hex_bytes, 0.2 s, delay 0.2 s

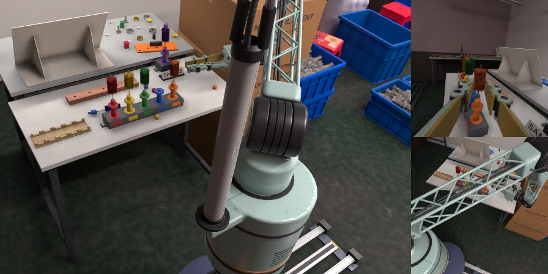R 38 893 1462, -95 16 -25, -25 5 97, 30. Base. Camera 1858, 8 67 74, 99 -11 0

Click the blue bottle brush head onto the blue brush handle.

9DF7F28B17926E487BD46800800800
